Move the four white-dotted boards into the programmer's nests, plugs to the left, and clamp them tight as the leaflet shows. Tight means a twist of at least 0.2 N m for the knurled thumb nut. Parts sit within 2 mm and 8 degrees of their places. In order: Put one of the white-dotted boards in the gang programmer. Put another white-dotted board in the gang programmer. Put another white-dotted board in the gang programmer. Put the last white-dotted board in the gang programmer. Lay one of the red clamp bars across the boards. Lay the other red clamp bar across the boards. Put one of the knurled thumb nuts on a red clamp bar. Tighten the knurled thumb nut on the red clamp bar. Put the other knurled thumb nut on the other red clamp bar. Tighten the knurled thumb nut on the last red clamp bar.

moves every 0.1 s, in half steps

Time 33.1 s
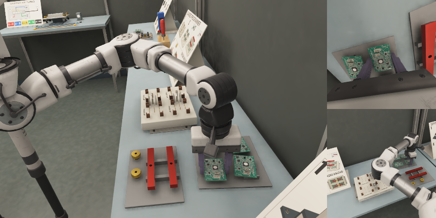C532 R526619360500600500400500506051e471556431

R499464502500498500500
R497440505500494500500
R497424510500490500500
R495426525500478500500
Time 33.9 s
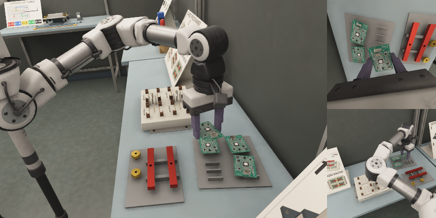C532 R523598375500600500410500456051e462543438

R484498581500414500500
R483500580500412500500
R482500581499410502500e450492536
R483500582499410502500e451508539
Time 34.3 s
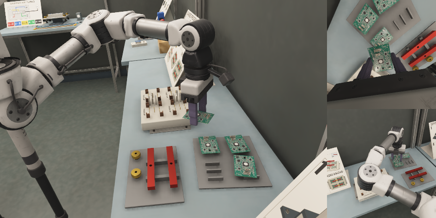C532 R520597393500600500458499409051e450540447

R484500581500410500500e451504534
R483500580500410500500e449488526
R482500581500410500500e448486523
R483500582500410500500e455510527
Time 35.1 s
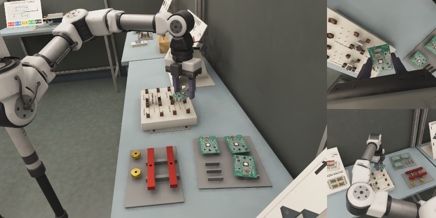C532 R512598428500600500581499441051e428539458

R482500584500410500500e462510515
R481500590500414500500e465520517
R480502597500420500500e464506512
R479504594500442500500e467502509
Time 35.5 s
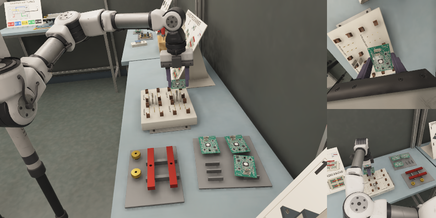C532 R508598448500600500600500500051e420541461

R482510586500468500500
R487528564502486501500
R493542537
R497536517
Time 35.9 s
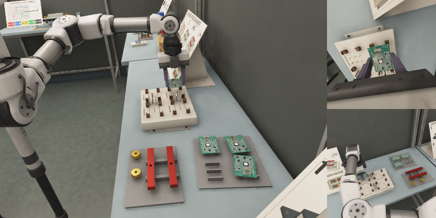C532 R506604460500600500600500509051e416544463

R499524506
R499512502
hold
hold
hold
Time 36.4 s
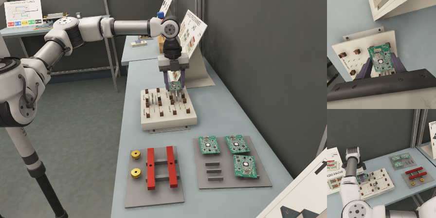C532 R506606461500600500600500509051e416546464

R502498492
R504500484498500499500
R504500489
hold
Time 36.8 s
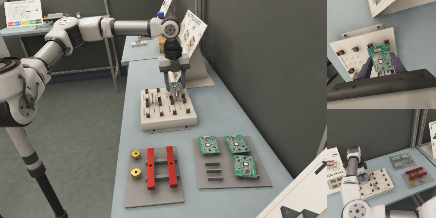C532 R506606459500600500600500509051e416546464

hold
hold
R500504500
R500510500
R500512500
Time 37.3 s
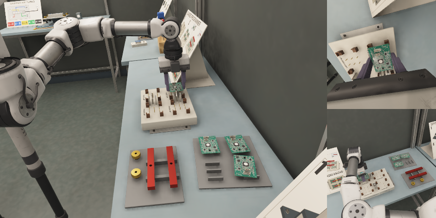C532 R506607459500600500600500509051e416546464

R498512499
R498512499
R500512500
R500512500
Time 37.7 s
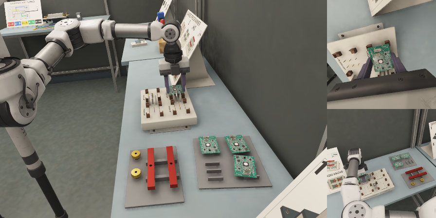C532 R506610458500600500600500509051e416547464

R500510500
R500506500
R500504500499500502517
hold
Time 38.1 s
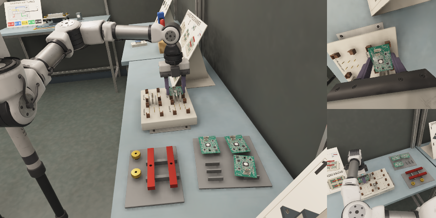C532 R506612459500600499600500509051e416548464

hold
R500500500
hold
hold
hold
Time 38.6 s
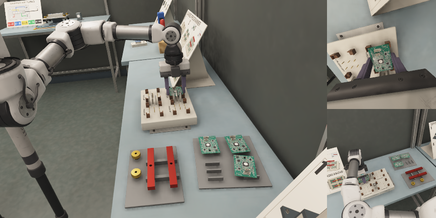C532 R506612459500600499600501509057e417548464

hold
hold
hold
R500484500
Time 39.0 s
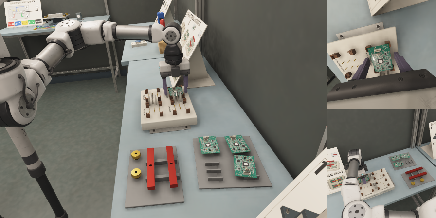C532 R506611459499600499600501509068e417548464

R501468498
R502452492
R504446481
R509454464
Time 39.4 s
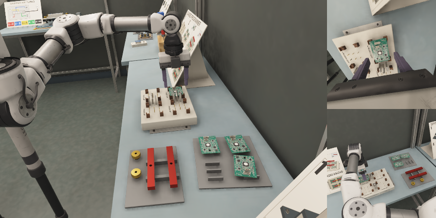C532 R507601456500600499600500509068e417543463

R515468444
R524482421501502498500
R528492406501504498500
R530498393500504500500
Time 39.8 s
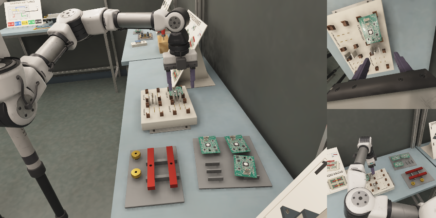C532 R512597438500600500600500507068e423539460

R530500389499504502500
R531502387500504500500e563506478
R530500386500504500500e569526479
R530500386e570520473
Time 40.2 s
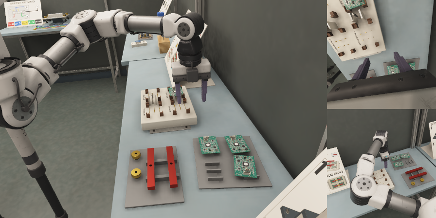C532 R519597413500600500600500505068e437540455

R530502389500502500500e569504463
R528504401500504500500
R524508417
R519520433
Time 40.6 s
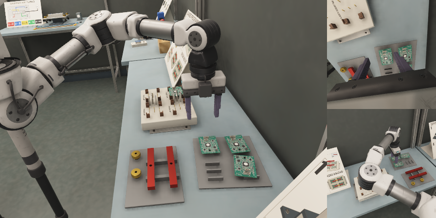C532 R524599392499600501600501503068e451541446

R515532444
R510542462
R506546478
R503538490
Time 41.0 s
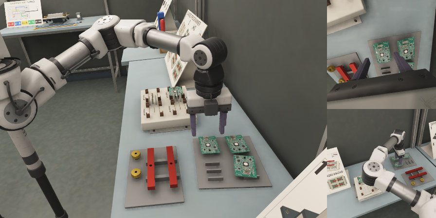C532 R526608385499600501600501503068e457544442

R502524497
R500512500
hold
R500500500
hold
R500500500
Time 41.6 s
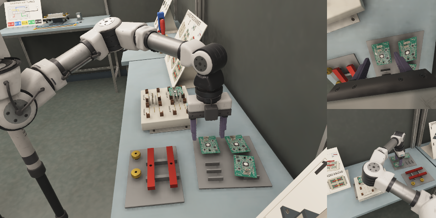C532 R526610385500600500600500503068e458545443

R501510498501502498500
R502522497499504497500
R504532497
R503534499
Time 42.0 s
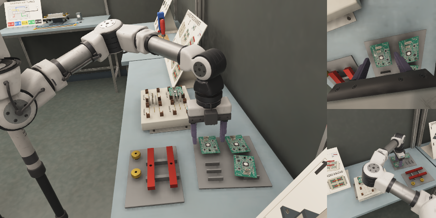C532 R527615384501600500600499501068e458547443

R501528498
R500518500
hold
hold
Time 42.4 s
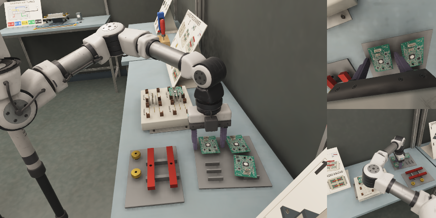C532 R527619384501600500600499501068e459549443

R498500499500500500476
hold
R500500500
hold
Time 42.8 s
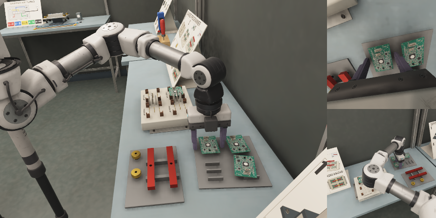C532 R527619384501600500600499501065e459549443

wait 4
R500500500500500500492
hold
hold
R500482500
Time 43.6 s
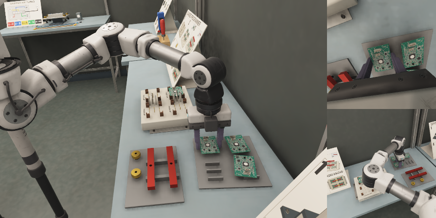C532 R527619384501600500600499501051e459549443

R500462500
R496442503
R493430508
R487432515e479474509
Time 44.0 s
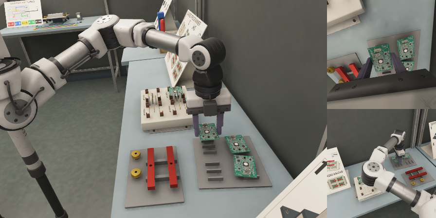C532 R526605385501600500600499501051e457544443

R476444526499498502500
R465460538
R456476546500498500500
R443490564502496501500
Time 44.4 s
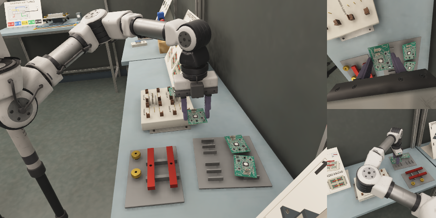C532 R517598394501600500600499503051e448540448

R431496578501494503500
R421500587499494502500
R417500591499496502500
R419500587501496503500e393512539
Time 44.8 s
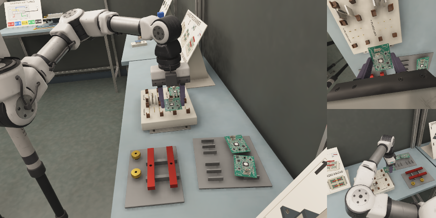C532 R500597413500600500600500507051e426539459

R424502581502496501500
R439510567
R453518551
R469534535
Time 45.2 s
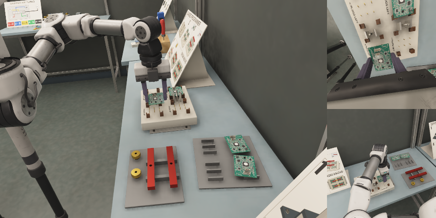C532 R488600427500600500600500508051e407542464

R481544521
R491540511
R497526505
R499512502
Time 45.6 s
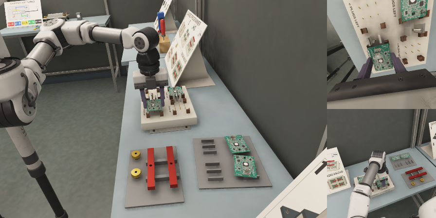C532 R486608429500600500600500508051e404546465

R500504500500498500500
hold
hold
hold
R500504500
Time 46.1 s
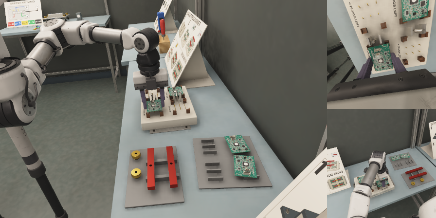C532 R486608429500600500600500509051e404546465

R500508500
R500510500
R500510500
R498510499
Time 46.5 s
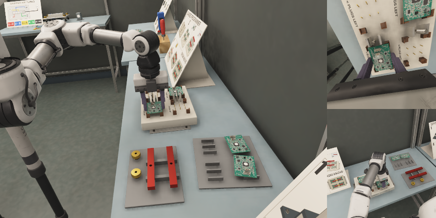C532 R486610429500600500600500509051e404547466

R498506499
R500504500500500500517
hold
hold
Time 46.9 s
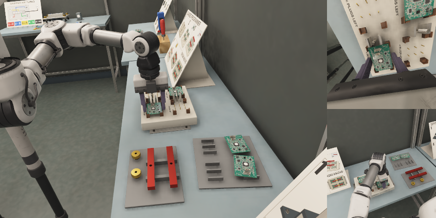C532 R486611429500600500600500509063e404548466

hold
hold
hold
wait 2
R500482500500500500508
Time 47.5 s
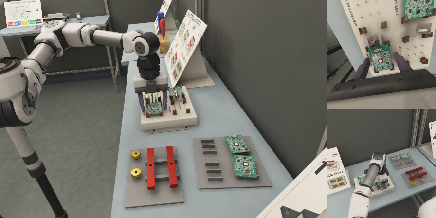C532 R486611429500600500600500509068e404548466

R501464498
R511452492
R523448483
R543458469
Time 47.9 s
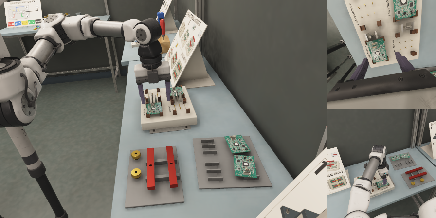C532 R489600426500600500600500509076e406543464

R562474455
R583490439
R597498429500502500500e615502471
R604500425
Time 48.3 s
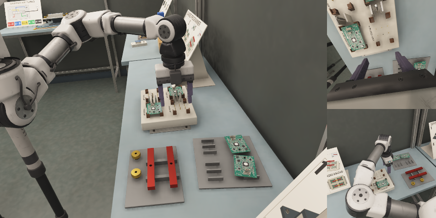C532 R508598412500600500600500508076e427540459

R605500424
R603500423
R602502424498500499500
R597502430
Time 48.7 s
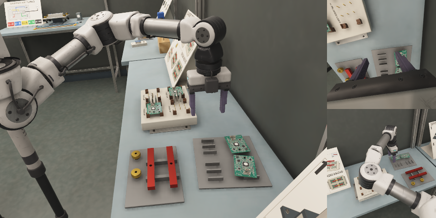C532 R531598396499600500600501508076e452541446

R588506437
R573516447
R558530459
R541544472
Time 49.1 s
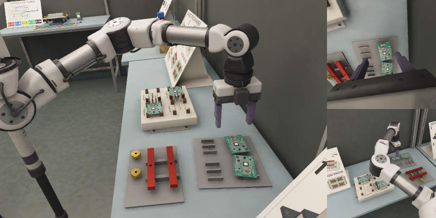C532 R545602385499600500600501508076e467544432

R528552483
R514542492
R504528497
R500514500
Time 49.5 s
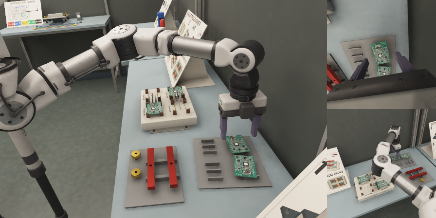C532 R548610383499600500600501508076e471549430

hold
hold
hold
R502510501500502500500
R504522500
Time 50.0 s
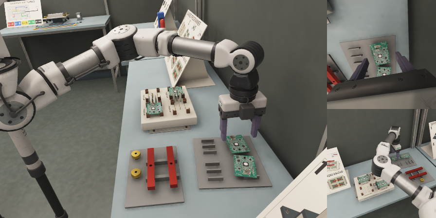C532 R548611383500600500600500507076e471550430

R504532500
R502534501501500498500
R500528500
R500516500
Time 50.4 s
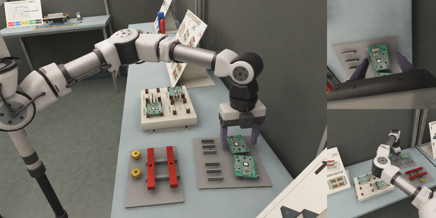C532 R548618383500600500600500507076e471553430

hold
hold
R500500500500500500468
hold
hold
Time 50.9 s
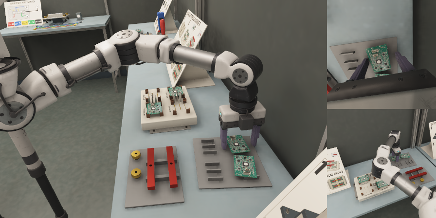C532 R548619383501600500600499507072e471553430

hold
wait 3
R500500500500500500492
hold
hold
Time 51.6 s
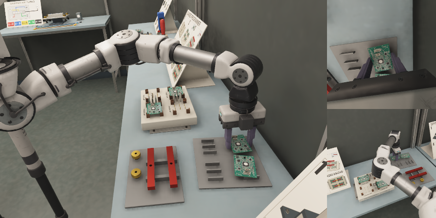C532 R548619383501600500600499507051e471553430

R500484500
R499464502
R495440504
R493428508
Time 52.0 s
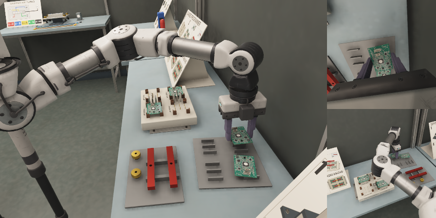C532 R548609384501600500600499507051e470549430

R486432517
R478444527
R467462539e468484532
R458478550499498502500e459494544
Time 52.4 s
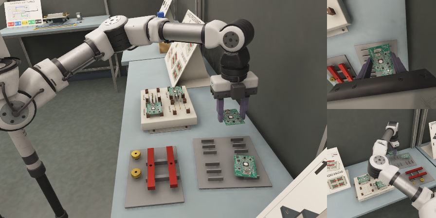C532 R542599391501600500600499507051e465543434

R445490565
R433496579
R425500589
R422500594501498503500
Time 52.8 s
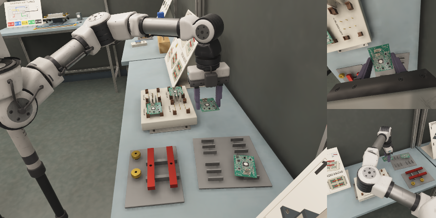C532 R527598409501600500600499508051e449542448

R422500594
R426502587
R438508573
R452516558
